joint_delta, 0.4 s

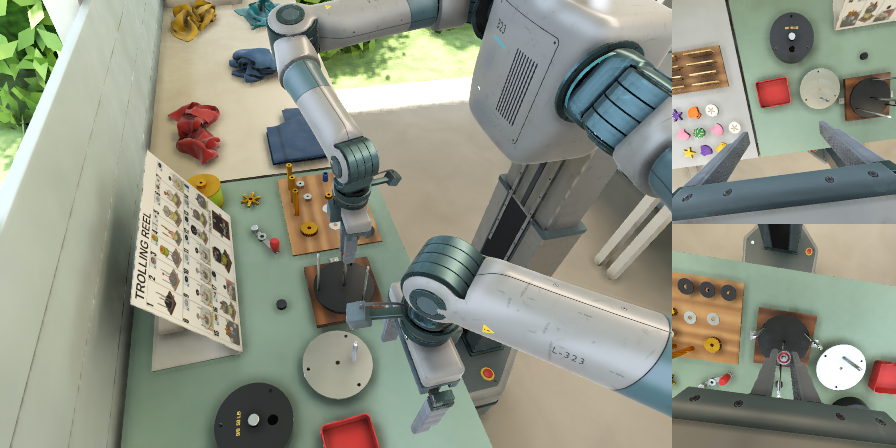R joints 84 2 -105 105 -101 77 -75, 449 101 154, 0 0 -100, 0 100 0, 23. L joints 114 76 -123 124 89 -79 47, 452 431 266, 0 0 -100, 0 -100 0, 128. Torso joints 863. Base. Camera 626 639 874, -18 -65 -74, -97 23 3

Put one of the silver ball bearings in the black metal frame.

R487499489492486492498478 B500500500
